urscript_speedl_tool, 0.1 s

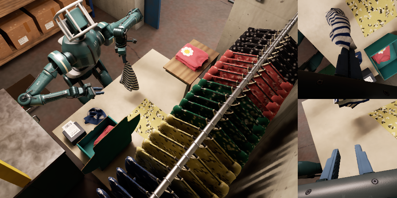R -312 1334 918, 74 52 42, 50 -2 -87, 30. L -131 1094 997, 10 98 -18, 5 -18 -98, 2. Base. Camera 1501, 2 84 54, 100 -3 0

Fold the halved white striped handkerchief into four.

speedl(in_tool([-0.001, -0.002, 0.000, -0.15, 0.08, 0.13]), a=5) # right
rq_move(186) # right
speedl(in_tool([0.004, 0.003, -0.002, 0.13, 0.03, -0.64]), a=5) # left
rq_move(254) # left
set_base([0.000, 0.000, 0.00])
